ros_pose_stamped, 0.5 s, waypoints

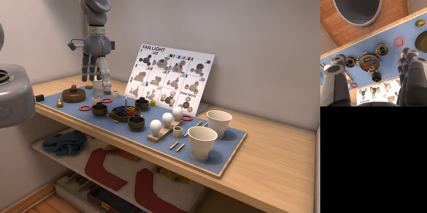R 405 218 173, 0 0 -100, 0 100 0, 152, tips 0 -92 176, 30 90 178, 0 90 178, -30 90 178. Base. Camera 132 -637 440, 51 77 -38, 85 -53 6
pose: {position: {x: 0.4053, y: 0.2178, z: 0.1726}, orientation: {x: 0.000, y: 1.000, z: -0.001, w: 0.000}}
gripper: {position: 0.1523}
thumb: {thumb_x: 0.0000, thumb_y: -0.0924, thumb_z: 0.1760}
index: {index_x: 0.0303, index_y: 0.0902, index_z: 0.1782}
middle: {middle_x: 0.0000, middle_y: 0.0902, middle_z: 0.1782}
ring: {ring_x: -0.0303, ring_y: 0.0902, ring_z: 0.1782}
base: {forward: 0.0000, left: 0.0000, turn_left: 0.000}

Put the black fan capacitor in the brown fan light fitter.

pose: {position: {x: 0.4059, y: 0.2158, z: 0.1725}, orientation: {x: 0.000, y: 1.000, z: 0.000, w: 0.000}}
thumb: {thumb_x: 0.0000, thumb_y: -0.0923, thumb_z: 0.1761}
middle: {middle_x: 0.0000, middle_y: 0.0901, middle_z: 0.1782}
ring: {ring_x: -0.0303, ring_y: 0.0901, ring_z: 0.1782}
base: {forward: 0.0000, left: 0.0000, turn_left: 0.087}
